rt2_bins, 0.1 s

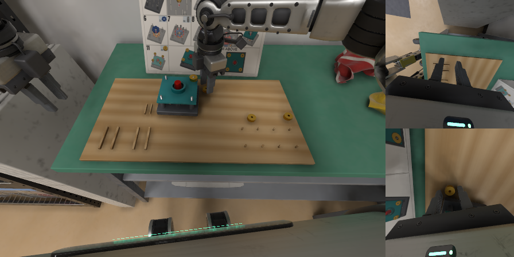R 517 -97 35, 0 0 -100, -96 -29 0, 37. L 398 276 127, 0 0 -100, 97 -25 0, 28. Base. Head -6 56. Camera 111 -8 391, 56 -6 -83, -11 -99 0

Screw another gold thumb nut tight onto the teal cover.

0 128 128 126 128 128 128 168 128 128 128 128 128 128 192 128 128 128 128 128
